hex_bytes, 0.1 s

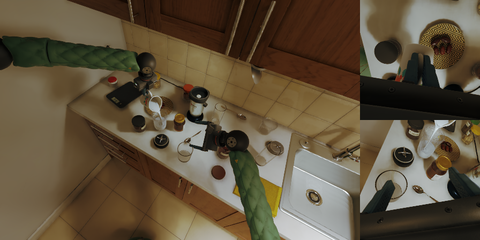R 107 652 412, -67 56 49, 21 -48 85, 102. L -155 625 652, -15 98 15, 72 0 70, 9. Base. Camera 832, 4 80 60, 100 -5 0

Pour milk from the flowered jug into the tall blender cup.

800800800800800800133800800800800800800FDB800800800
